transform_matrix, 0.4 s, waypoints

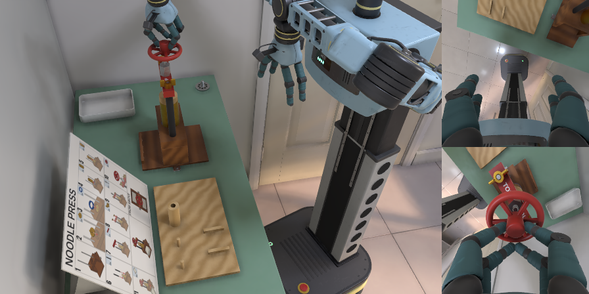R 456 -346 415, -14 -12 -98, 67 -74 0, 22, tips 19 -19 130, 19 19 131, -19 6 126, -19 -7 126. L 286 -14 412, 0 0 -100, 0 -100 0, 112, tips 19 66 131, 19 -66 131, -19 -66 131, -19 66 131. Base. Camera 866 692 1083, -35 -61 -71, -87 49 1
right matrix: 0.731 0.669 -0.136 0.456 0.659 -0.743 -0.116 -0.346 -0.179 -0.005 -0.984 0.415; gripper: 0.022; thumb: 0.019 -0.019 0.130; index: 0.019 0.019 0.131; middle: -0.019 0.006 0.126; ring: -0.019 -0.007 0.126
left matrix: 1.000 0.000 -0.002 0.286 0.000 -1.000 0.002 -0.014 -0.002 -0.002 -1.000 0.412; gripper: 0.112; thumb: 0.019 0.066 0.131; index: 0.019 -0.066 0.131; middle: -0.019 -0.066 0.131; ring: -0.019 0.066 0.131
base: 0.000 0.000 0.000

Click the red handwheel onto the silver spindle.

right matrix: 0.755 0.642 -0.134 0.462 0.630 -0.766 -0.126 -0.339 -0.184 0.011 -0.983 0.407; gripper: 0.007; thumb: 0.019 -0.008 0.126; index: 0.019 0.001 0.124; middle: -0.019 0.001 0.124; ring: -0.019 -0.003 0.124
left matrix: 1.000 0.000 -0.001 0.286 0.000 -1.000 0.001 -0.014 -0.001 -0.001 -1.000 0.412
